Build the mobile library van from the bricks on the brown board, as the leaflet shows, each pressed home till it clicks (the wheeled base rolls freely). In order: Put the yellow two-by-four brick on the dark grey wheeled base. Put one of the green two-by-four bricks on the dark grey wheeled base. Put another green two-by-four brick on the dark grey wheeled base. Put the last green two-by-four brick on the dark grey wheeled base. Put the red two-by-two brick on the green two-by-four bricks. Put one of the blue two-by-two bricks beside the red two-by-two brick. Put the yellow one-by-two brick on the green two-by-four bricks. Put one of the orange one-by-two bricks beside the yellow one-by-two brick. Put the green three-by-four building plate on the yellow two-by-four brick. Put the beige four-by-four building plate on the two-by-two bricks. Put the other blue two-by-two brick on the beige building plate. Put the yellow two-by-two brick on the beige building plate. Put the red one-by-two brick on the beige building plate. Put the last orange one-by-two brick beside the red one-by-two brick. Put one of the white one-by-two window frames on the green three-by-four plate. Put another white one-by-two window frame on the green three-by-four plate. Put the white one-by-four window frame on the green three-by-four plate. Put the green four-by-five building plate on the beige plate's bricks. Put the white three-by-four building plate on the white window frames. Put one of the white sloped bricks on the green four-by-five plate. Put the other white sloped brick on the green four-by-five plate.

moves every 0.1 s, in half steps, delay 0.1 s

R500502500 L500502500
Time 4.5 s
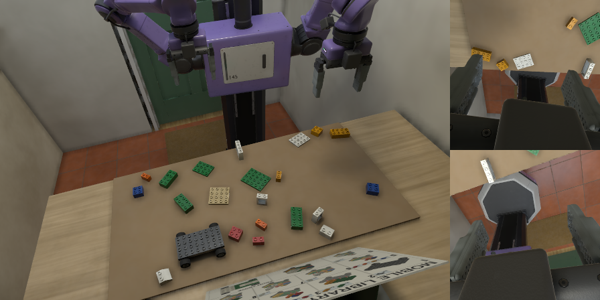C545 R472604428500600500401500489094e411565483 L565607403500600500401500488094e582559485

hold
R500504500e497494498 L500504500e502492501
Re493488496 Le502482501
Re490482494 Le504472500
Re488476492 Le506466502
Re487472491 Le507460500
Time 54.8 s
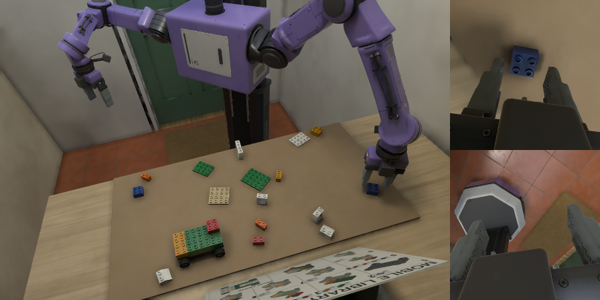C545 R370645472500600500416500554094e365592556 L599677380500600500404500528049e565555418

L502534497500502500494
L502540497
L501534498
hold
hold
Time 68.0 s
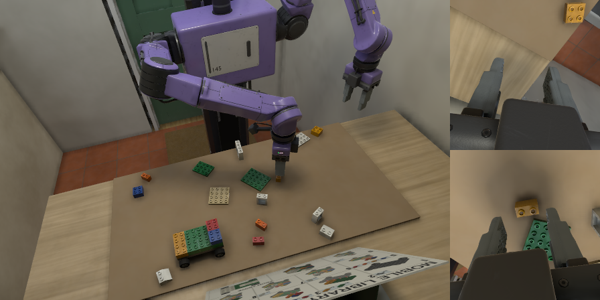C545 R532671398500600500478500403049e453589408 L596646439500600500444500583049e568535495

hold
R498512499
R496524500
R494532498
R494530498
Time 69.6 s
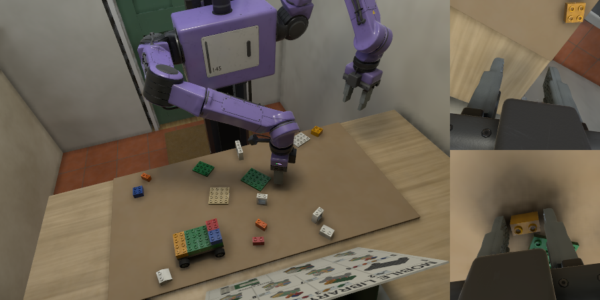C545 R531683397500600500477500403043e454594408 L596646439500600500444500583049e568535495

hold
hold
hold
R500500500500500500460
R498500499500500500460
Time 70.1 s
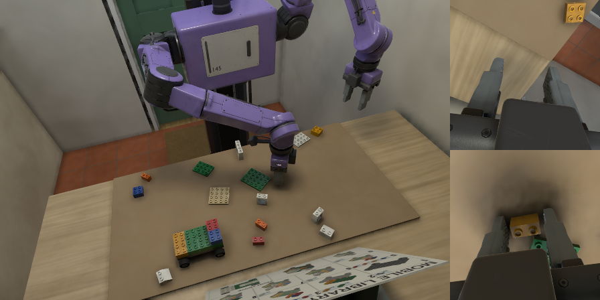C545 R531683397500600500477500403038e454596408 L596646439500600500444500583049e568534494

R497502501500500500490
R499502502500500500490
R500500500500500500490
R500488500
R498472499
R493444493500498500500
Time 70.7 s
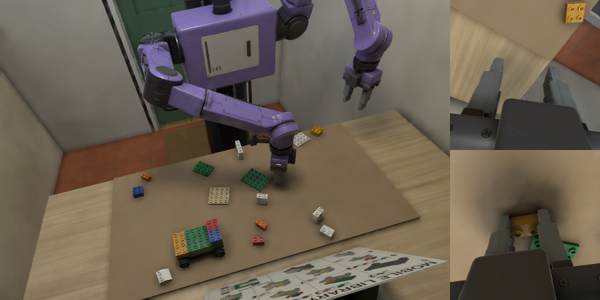C545 R531682397500600500477500403031e454595408 L596646439500600500444500583049e568534495

R480422483500496500500e469460499
R459414464500490500500e447460497
R436422447500486500500e432470495
R413446425500480500500e419486493
R396472410501476503500e413502494
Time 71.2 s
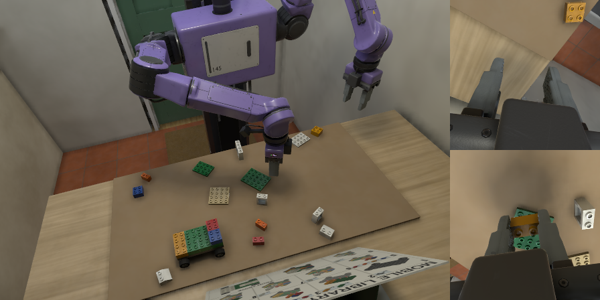C545 R524666392501600500482500402031e445587407 L596646439500600500444500583049e568534495

R386492400501474503500e413518494
R383500397499472502500
R382502396500472500500
R382502398500472500500e433524504
R382502398499474502500e445526505
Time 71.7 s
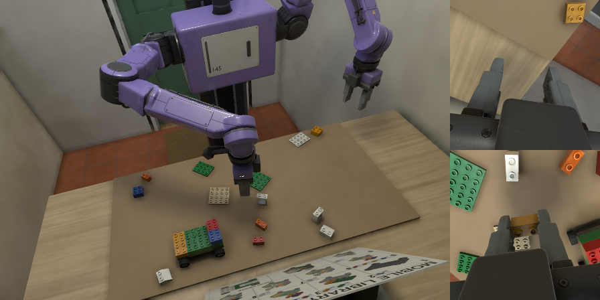C545 R497662368501600500505500400031e423591407 L596646439500600500444500583049e568535495

R386502400499474502500e456526505
R398502411499476502500e469524504
R414502426500480500500
R438502448499486502500
R461500465497490501500
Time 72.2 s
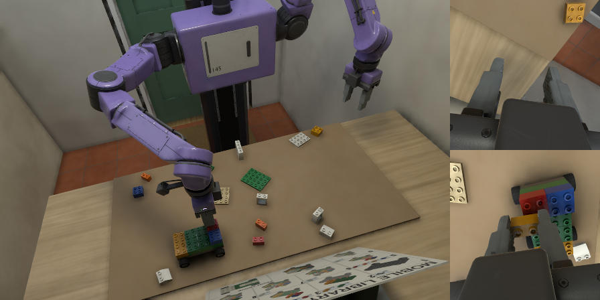C545 R475663349500600501522501402031e416595408 L596646439500600500444500583049e568534495

R480500483
R493502493
hold
hold
hold
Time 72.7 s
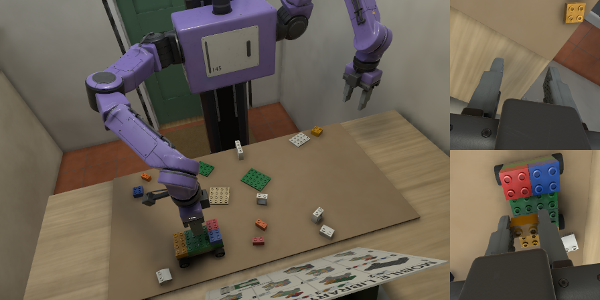C545 R469662344500600500526500403031e415596408 L596646439500600500444500583049e568534495

R501524503
R500542504500502500500
R498544503
R499528502
R499514502
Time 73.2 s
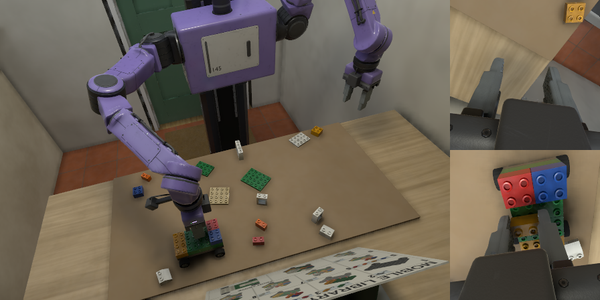C545 R469668345500600500525500403031e416598408 L596646439500600500444500583049e568534495

R498510503
R498510503
R498512503
R497518501502500501500
R497522501
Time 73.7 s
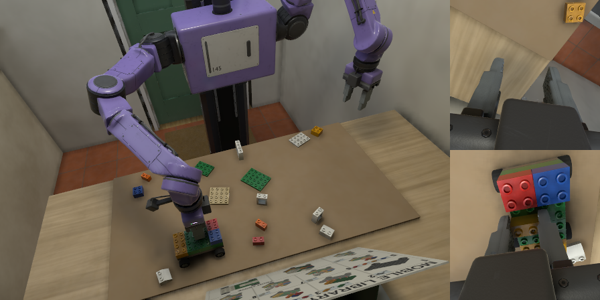C545 R469670345500600499525499403031e415598408 L596646439500600500444500583049e568534495

hold
R498518499502500501500
hold
hold
R497518501
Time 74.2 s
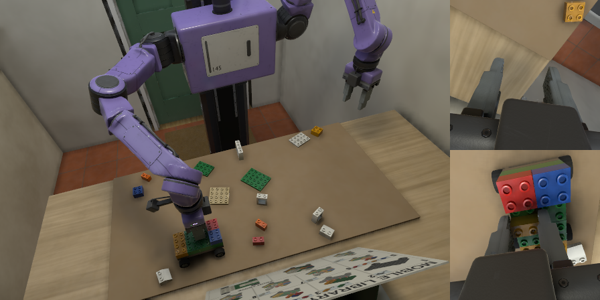C545 R469670345500600500525500403031e416599407 L596646440500600500444500583049e568534495

hold
hold
hold
R498510499
R500504500500500500500
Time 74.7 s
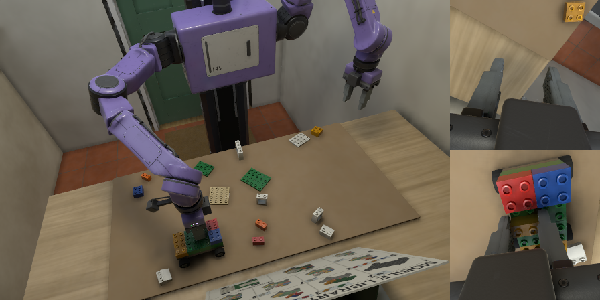C545 R469670345500600500525500403031e416599408 L596646439500600500444500583049e568534495

R500502500
R500502500500500500515
R500502500500500500508
hold
hold
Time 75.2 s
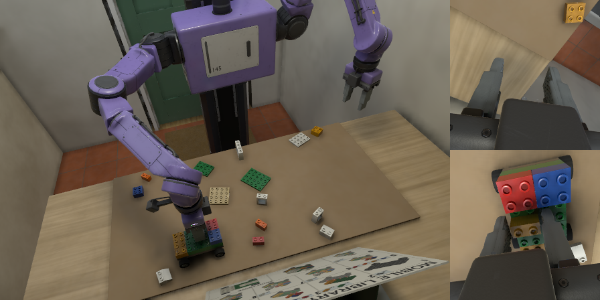C545 R469671345500600500525500403039e416598408 L596646439500600500444500583049e568535495

R500500500
R500490500
R500478500e497496501
R499464502e494492501
R497458505500502500500
R486468517500506500500
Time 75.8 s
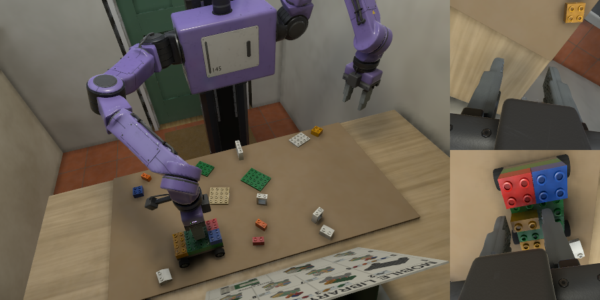C545 R469666345500600500525500403039e414597408 L596646439500600500444500583049e568535495

R472484532500512500493
R451498554500520500500
R435500572501526498500
R417502592503532499500e390494560
R407502604502536501500e383506575
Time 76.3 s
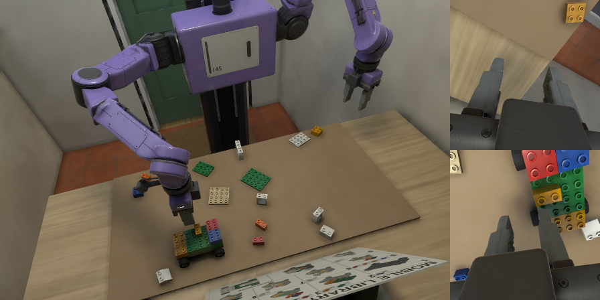C545 R462662354500600499514499401032e403593413 L596646439500600500444500583049e568535495

R403502611502540501500
R400504612502542501500
R400504612503542499500
R402506613503540499500
R403516611503540499500
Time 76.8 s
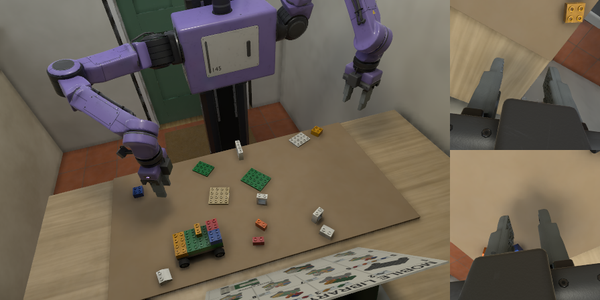C545 R440662378500600499484499401032e377597434 L596646439500600500444500583049e568534495

R408530607503538502500
R418554595503534502500
R430568579503528502500
R449566557503520502500
R466550538502514501500
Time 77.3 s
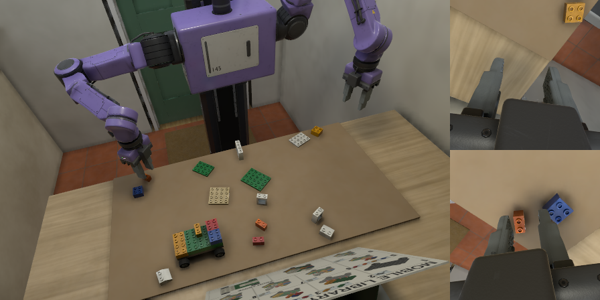C545 R419672402500600499456500410032e364612467 L596646439500600500444500583049e568534495

R484528518
R493514507
hold
hold
hold
